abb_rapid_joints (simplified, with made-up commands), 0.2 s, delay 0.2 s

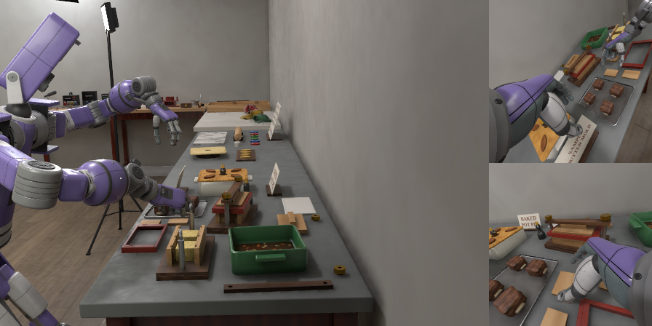R joints 101 46 -93 111 41 -35 101, 537 -9 49, 0 67 -74, 100 1 0, 46, tips 15 5 125, 15 88 126, 6 44 74, -10 40 67. L joints 108 77 -59 113 95 -76 6, 468 285 218, -1 -1 -100, -85 52 0, 54, tips 15 -12 125, 24 -81 125, 7 -81 125, -10 -40 66. Torso joints 433. Base. Camera 759 -1454 490, -1 98 -20, 100 0 -3
T_ROB_R: MoveAbsJ [101.4,46.3,-93.2,111.0,41.0,-35.4,100.8], v10, fine, tool0;
T_ROB_R: g_MoveTo 45.5;
T_ROB_R: Set_thumb [15.0,5.3,124.9];
T_ROB_R: Set_index [15.0,88.0,125.5];
T_ROB_R: Set_middle [5.9,43.7,74.4];
T_ROB_R: Set_ring [-9.9,40.0,66.6];
T_ROB_L: MoveAbsJ [108.5,77.1,-59.2,113.1,95.1,-75.6,5.7], v10, fine, tool0;
T_ROB_L: g_MoveTo 53.8;
T_ROB_L: Set_thumb [15.1,-12.3,124.5];
T_ROB_L: Set_index [23.6,-81.4,125.1];
T_ROB_L: Set_middle [6.6,-80.8,125.2];
T_ROB_L: Set_ring [-9.9,-40.5,65.6];
Set_torso [433.0];
Set_base [0.0,0.0,0.0];

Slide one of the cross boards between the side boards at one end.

T_ROB_R: MoveAbsJ [96.8,45.1,-93.5,108.4,34.8,-33.2,103.4], v100, fine, tool0;
T_ROB_R: g_MoveTo 45.7;
T_ROB_R: Set_thumb [15.0,5.1,124.9];
T_ROB_R: Set_middle [5.7,43.6,74.2];
T_ROB_R: Set_ring [-9.9,40.0,66.0];
T_ROB_L: MoveAbsJ [108.2,77.1,-59.3,113.1,95.0,-75.4,5.7], v10, fine, tool0;
T_ROB_L: g_MoveTo 54.4;
T_ROB_L: Set_thumb [14.9,-11.7,124.7];
T_ROB_L: Set_middle [6.5,-80.6,125.2];
T_ROB_L: Set_ring [-9.9,-40.4,65.7];
Set_torso [434.1];
Set_base [0.2,0.1,0.0];
